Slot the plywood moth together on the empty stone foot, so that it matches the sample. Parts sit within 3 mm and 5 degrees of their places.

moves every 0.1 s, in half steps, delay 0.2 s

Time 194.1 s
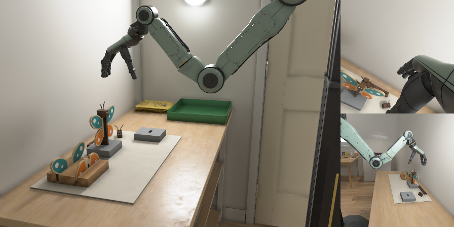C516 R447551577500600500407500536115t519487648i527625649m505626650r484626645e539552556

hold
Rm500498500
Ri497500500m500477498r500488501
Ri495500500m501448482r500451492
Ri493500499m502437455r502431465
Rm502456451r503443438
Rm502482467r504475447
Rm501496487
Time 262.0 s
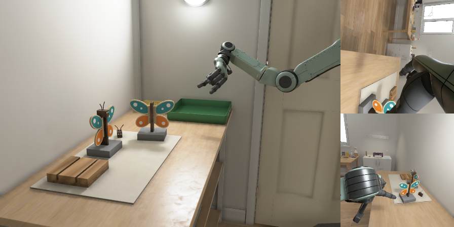C516 R542576627426563477531502405083t520487647i520625648m508553590r487548580e636566621

R483498449500492500500 B497500479
R481500451500492500500 B498500480
R481500449500492500500 B498500481
R481500449500492500500 B498500481
R484500453500492500500 B497500482
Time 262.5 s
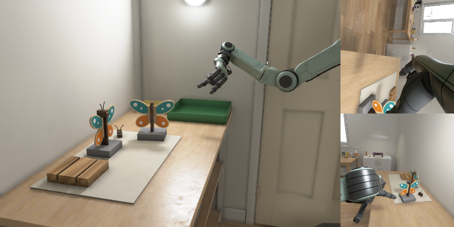C516 R542576627426563476532501405083t520487647i520625648m508553590r487548580e637566622

R484498455500492500500 B497500482
R486498455500492500500 B498500482
R486500457500494500500 B498500483
R484502457500494500500 B498500484
R484500457498492500500 B498500485
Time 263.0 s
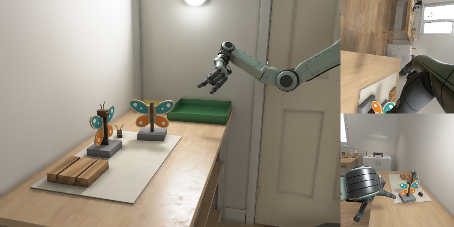C516 R542576626426563476532501405083t520487647i520625648m508553590r487548580e637565623

R486498461498494500500 B498500485
R486498463500494500500 B498500485
R486500465500494500500 B498500486
R486500463500494500500 B498500487
R488500465500494500500 B499500487
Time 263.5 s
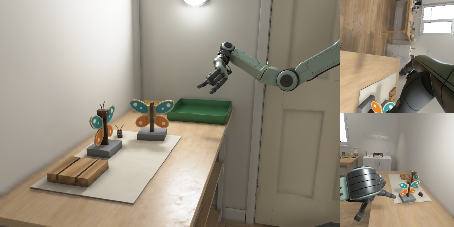C516 R541576625426563475533501405083t520487647i520625648m508553590r487548580e638565623

R490498468500494502500 B499500488
R488500471500496502500 B499500489
R488500469500496500500 B498500489
R490500470500496500500 B498500490
R493500474500496500500 B499500491
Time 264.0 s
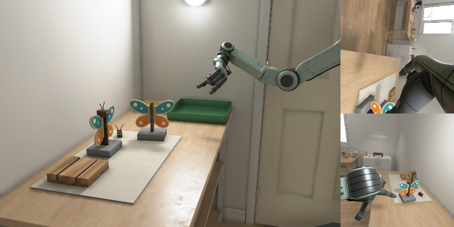C516 R541576625426562475533501405083t520487647i520625648m508553590r487548580e638565623

R493500474500496500500 B499500491
R491500476500496500500 B499500492
R493500480500496500500 B499500493
R493498480500496500500 B499500493
R495500480 B499500494
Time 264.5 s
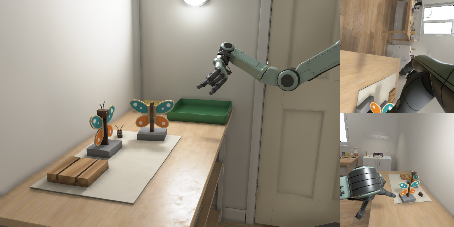C516 R541576624426563475533501406083t520487647i520625648m508553590r487548580e638565623

R495500484500498500500 B500500495
R495500486500496500500 B500500496
R495500486 B500500496
R497500488
R497500490 B499500498
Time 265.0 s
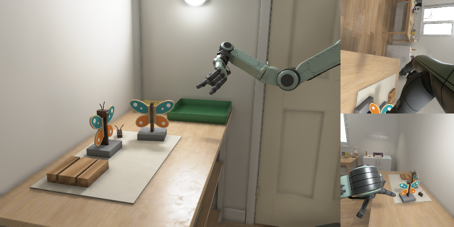C516 R541576623427563474534501406083t520487647i520625648m508553590r487548580e638564623

R498500492500498500500
R500500494
R498498496
R498500496
hold
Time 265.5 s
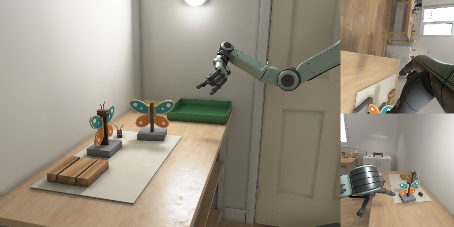C516 R541576621427563474534501406083t520487647i520625648m508553590r487548580e638564622

hold
hold
R500500500 B501500500
B506500500
B514500501
B522500502
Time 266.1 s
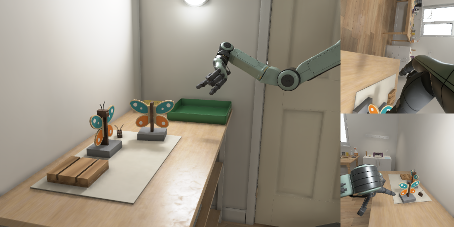C516 R540576621427563474534501406083t520487647i520625648m508553590r487548580e638564622

B530500502
B537500503
B543500503
B549500503
B554500504
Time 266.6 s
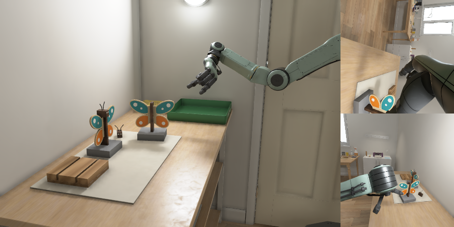C516 R527576624427563474535501406083t520487647i520625648m508553590r487548580e624564625

B557500504
B559500504
B560500504
B560500503
B559500503
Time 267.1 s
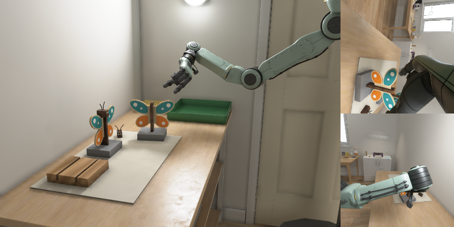C516 R497576629427563473536501407083t520487647i520625648m508553590r487548580e595564632

B557500503
B554500503
B550500503
B545501503
B539500502
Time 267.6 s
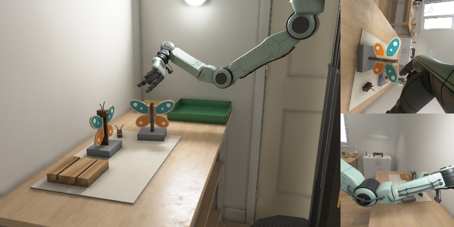C516 R465576635427563472537501407083t520487647i520625648m508553590r487548580e563564639

B532500500
B524500501
B516500501
B508500500
hold
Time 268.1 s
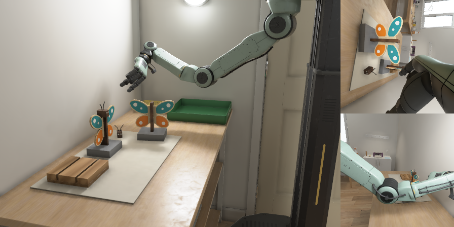C516 R445576638428563471538501407083t520487647i520625648m508553590r487548580e543564642

hold
hold
hold
hold
hold
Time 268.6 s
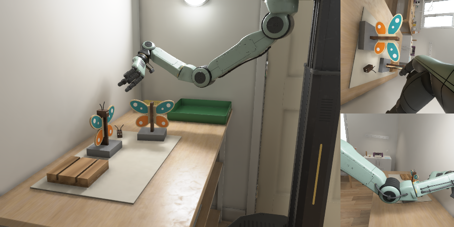C516 R443576638428563471538501407083t520487647i520625648m508553590r487548580e541564643

hold
R500500496492502496500t500506501i500498500
R498502494482504491500t500510501i500495501
R496504492475506487500t500512501i500492501
R495504490471508483500t500511500i500491501
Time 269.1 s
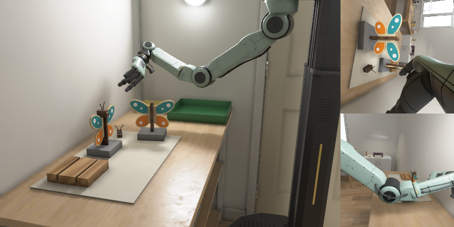C516 R443576638428563470537498407081t520489648i520624649m508553590r487548580e541564643

R495506490469510482500t500510500i500490501
R496508492469510482500t500510500i500490500
R496508494471510479500t500510500i500490500
R496508494473510479500t500511500i500490500
R496510492473508479500t500511500i500490500
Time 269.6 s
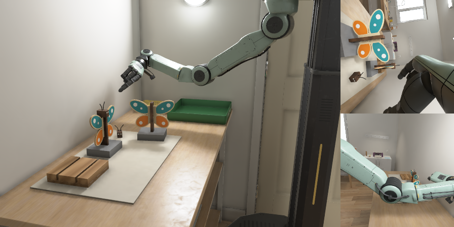C516 R442578635436564458527468409055t520507649i520609650m508553590r487548580e540562645

R496510492475508477500t500510500i500489500
R494510494477510475500t500509500i500489500
R496512492477510475500t500507500i500489500
R496512492477510473500t500503499i500495499m500500499r500500499
R496512492479510473500t500498500i499500500m499500500r500500499
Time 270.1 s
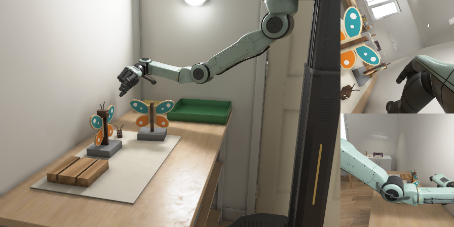C516 R441580633446565447509441419030t520523649i520592650m508553590r487548580e539560646

R494512492481510473500t499500500i500499500r499500500
R496514492481510471500t500505499i500494499m500500499r500500499
R494514492483512471500t501516497i502484497m501500496r500500497
R496516492484512469500t500499500i499501500m500500501r500500501
R495516490484510469500t499495501i499505501m500500502r500500502
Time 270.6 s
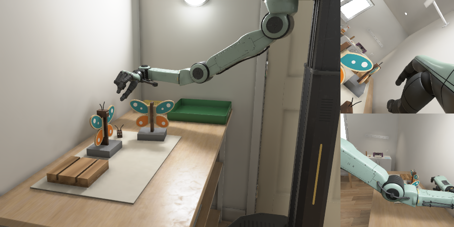C516 R440584630458566437484427434023t519527648i520585650m508553589r486548579e539560646

R495516490484510469500t499493502
R495516490486512469500
R495518490490512468500
R495518490490510468500
R494518490492510466500
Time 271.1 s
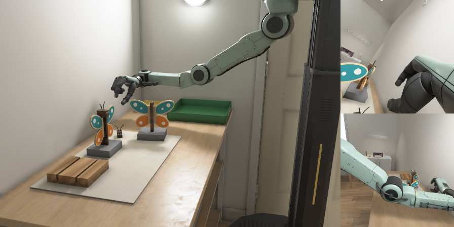C516 R440588627472567431454427449022t519527649i520584650m508553590r486549580e540562644

R495522488492512466500
R495522488494512466500
R495524488496512466500
R495522488498512466500
R497526486498512466500
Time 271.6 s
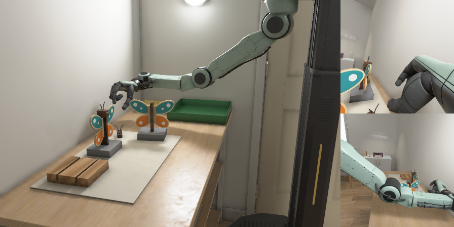C516 R439594624487567427428443460022t519527649i520585650m508553590r486549580e540565641

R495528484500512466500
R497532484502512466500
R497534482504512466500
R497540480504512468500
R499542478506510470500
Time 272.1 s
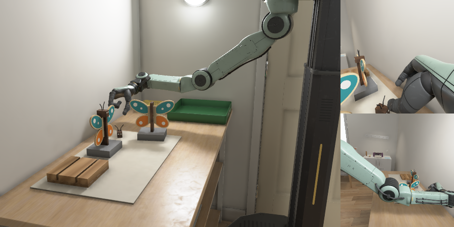C516 R438602620502568427409471470022t519527649i520585650m508553590r486549580e540567637

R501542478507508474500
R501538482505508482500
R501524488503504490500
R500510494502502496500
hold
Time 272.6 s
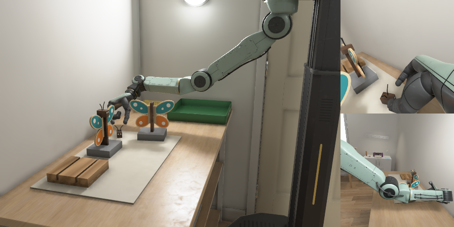C516 R439613615514569429402498479022t519527649i520585650m508553590r486549580e539568633

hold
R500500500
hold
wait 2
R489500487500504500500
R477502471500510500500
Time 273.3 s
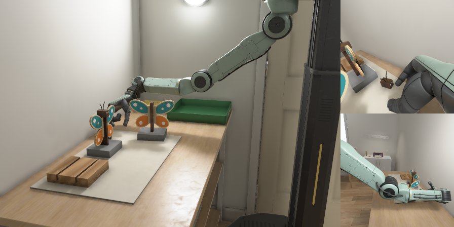C516 R439615614514569429402500479022t519527649i520585650m508553590r486549580e539568632

R470504463500512500500
R470506463500514500500
R474514465500514500500
R482524467500512500500t501504500
R491532474i500497501
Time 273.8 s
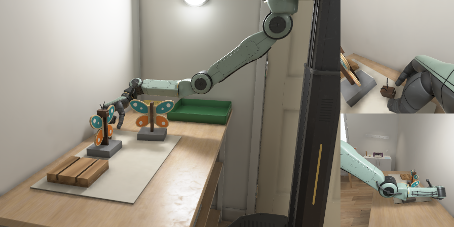C516 R432616606508569428401500489022t519527649i520585650m508553590r486549580e538569628

R497532480
R499520490t500502500i500499500
R500508498i500498500
hold
hold
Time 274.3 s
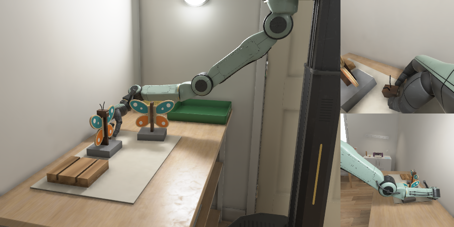C516 R430623600505569428400500493017t520531649i520583650m508553590r486549580e538570624

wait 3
Rt500502500i501496500
Rt500506500i501493500
Ri501493500
Rt500505500i501494500
Rt500503499i501495499
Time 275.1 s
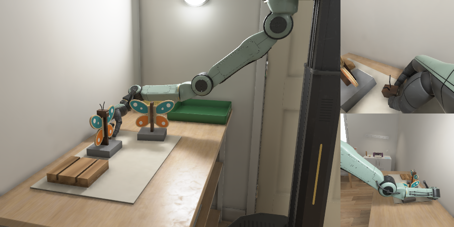C516 R430623600505569428400500493012t520534649i521578651m508553590r486549580e538570624

Rt500509497i501490497m500500498r500500498
Rt501515495i502485494m500499496r500500496
Rt501518494i502484494
Rt502518495i503484495m500500496r500500496
Rm500500496r500500497
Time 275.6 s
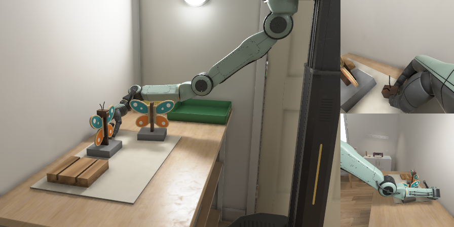C516 R430623600505569428400500493008t519536649i521574650m508553588r486549579e538570624

Rm500500496r500500497
Rt503516495i502483494m500500496r500501497
hold
R500496500m500500496r500501497
R502478500
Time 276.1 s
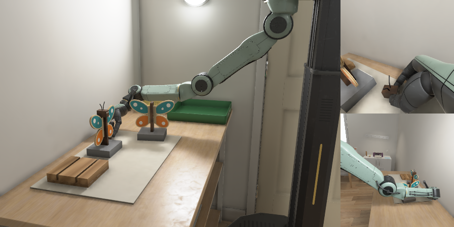C516 R430623600505569428400500493006t519538648i522574650m508552581r486549572e538570624

R502458502500502500500m500501497r500501497
R506432508
R511410513
R515402517500502500500
R521402517498502502500
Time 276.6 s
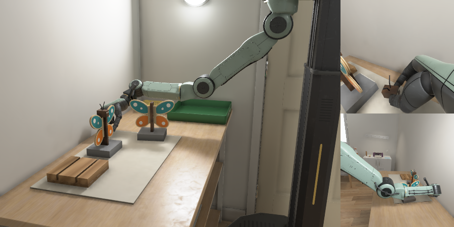C516 R430614601504569428400500494007t520537648i521574650m508553576r486551568e541573624

R527402515498502502500
R533404512498504500500
R545410510498504498500
R556418507498506498500
R570434502498508498500
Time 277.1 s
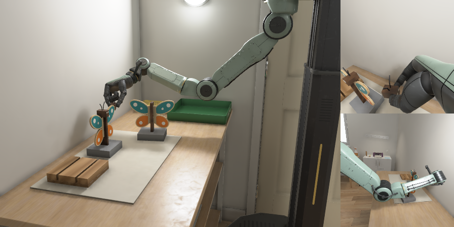C516 R436587605500570428400498499007t520537648i521574650m508553576r486551568e545577625

R580452500498508498500
R590474499498510496500
R598494499498510494500
R600512501498510494500
R594526503498510494500
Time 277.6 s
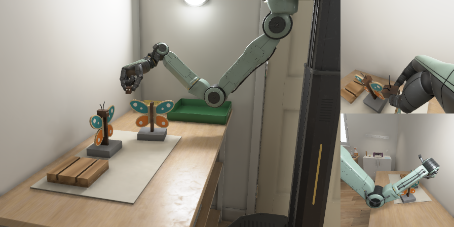C516 R456570606493569428400499509007t520537648i521574650m508553576r486551568e556586624

R574534504500508494500
R550538503500506496500
R526528503
R508514502
R500506500
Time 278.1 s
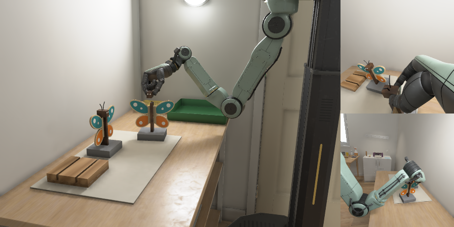C516 R478577607488569429402502519007t520537648i521573650m508553576r486551568e575597619

hold
R500502500500500498500
hold
hold
R498506498500496502500t504517495i502484495m500501499r500501499
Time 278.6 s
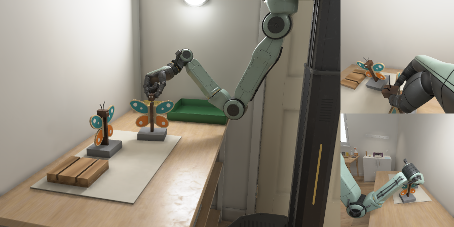C516 R480579607489569429402504519007t520537648i521573650m508553576r486551568e576598619

R496512498500492504500
R498510500
R500506500
R500504500
R500504500
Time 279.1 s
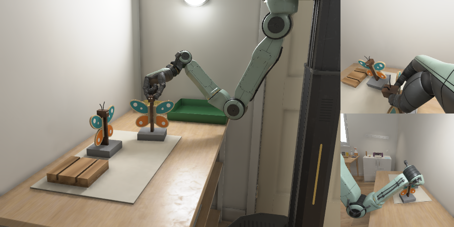C516 R479581607490569428401502516007t521537648i521574650m508554575r486552567e577598619

R500504500
R500506500
R500506500
R500506500t501517495
R500508500
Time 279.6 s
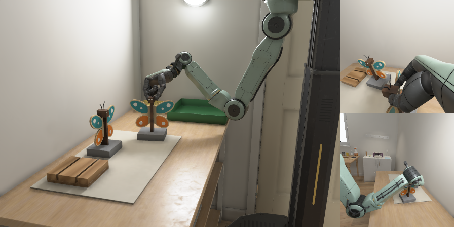C516 R479582607490569428401502516007t521537648i521574650m508554575r486552567e577598619

hold
hold
hold
R500496496506498504500
R500486496512496507500
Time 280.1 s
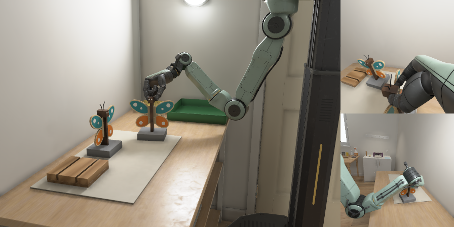C516 R479583607490569428401502516007t522538648i521574650m508554575r486552567e578598619

R502484496516496507500
R502484496514498507500
R500488498508498506500
hold
Rt501516495i503483494
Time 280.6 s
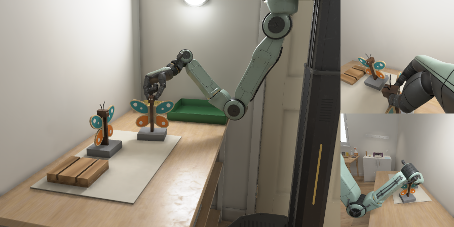C516 R479580607488575436401495513007t521538648i521574650m508554575r486552567e576598618

hold
hold
R502504504490500499500
R502510508482500499500
R500510506486500499500
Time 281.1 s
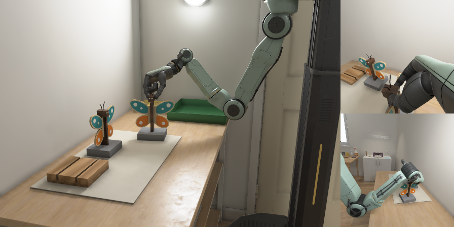C516 R479580607487576436401494512007t521537648i521574650m508554575r486552567e576598618

R500506500
R500504498
R500504500
R500504500
R500504500
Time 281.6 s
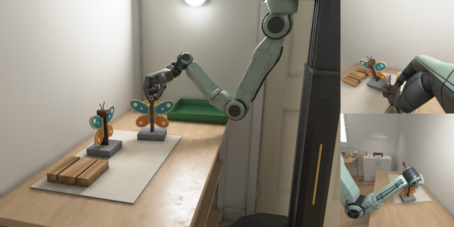C516 R479582607488570430401496513007t521537648i521574650m508554575r486552567e578598619

R502504500
R504502500
R500502500
hold
R498502500
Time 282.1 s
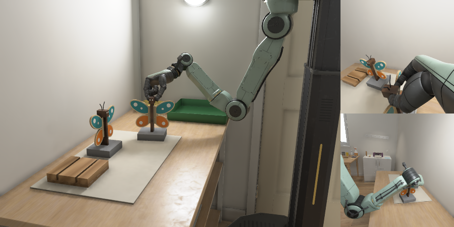C516 R480583607488570430401496513007t521537648i521574650m508554575r486552567e579599618

R500502500
hold
R500502500
hold
hold
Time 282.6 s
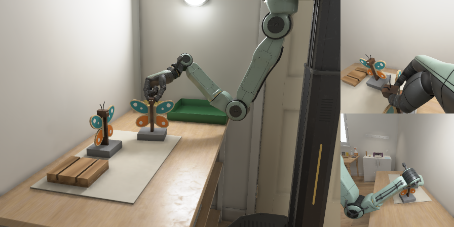C516 R479583607488570430401496513007t521537648i521574650m508554575r486552567e579599618

hold
R500504500500500498500t500516496
R500508500500500496500
R500508500
R500506500
R500506500t501517495
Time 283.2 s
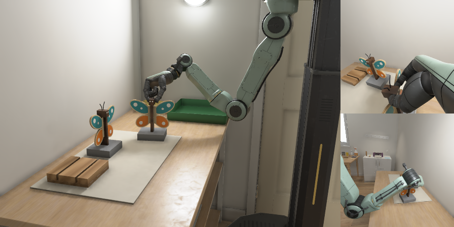C516 R479584607489570430401498513008t520537649i521573650m508554575r486552567e579599618

R500506500
hold
hold
Rt501513496i502488496
Rt500504499i500496499
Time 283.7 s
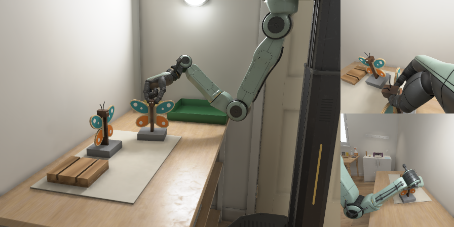C516 R479586607489570429401498513008t520537649i521573650m508554575r486552567e580599618

Rt500499500i499500500
Ri500501500
Rt500499500
Rt500499500
Rt500497500i500502500
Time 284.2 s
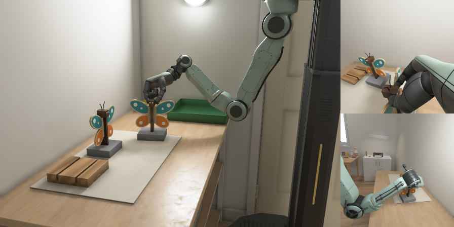C516 R479586607489570430401498513010t520535649i521575650m508554575r486552567e580599618

hold
Rm500500501r500500501
Rt500501500i500501500m500500502r500498506
R500498500t500501500i499502500m500498509r500497508
R500490506t500497500i499505500m500499506r500497508
R503480514t500493500i499508500m500499508r500499506
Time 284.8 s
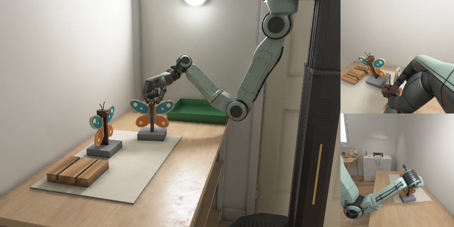C516 R479586607489570430401498513014t520533649i521578650m508554576r486551569e580599618

R503464526t500490500i499510500m500500506r500500504
R506450534t500491500i499509500m499500506
R506440542r500500501
R506438544r500500501
R506446538
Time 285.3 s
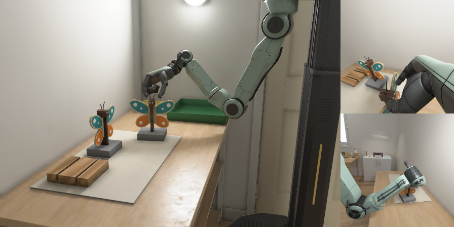C516 R480578612489570430401498513028t520524649i520589650m508552588r486548579e576597622

R505458528
R503478516
R500494504
hold
hold
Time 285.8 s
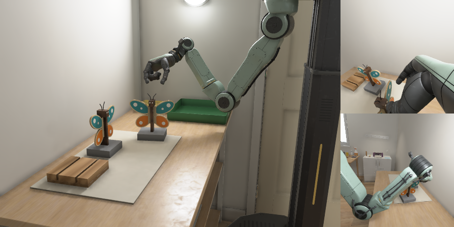C516 R482565621489570430401498513032t519521649i519592650m507553589r486548580e569592630

R500500500
hold
hold
hold
hold
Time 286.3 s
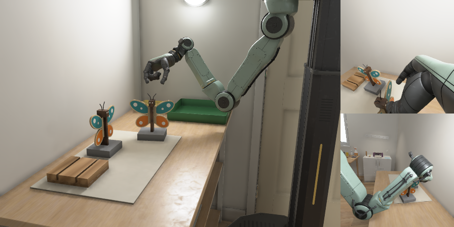C516 R482566621489570430401498513032t519521649i519592650m507553589r486548580e568592630

hold
hold
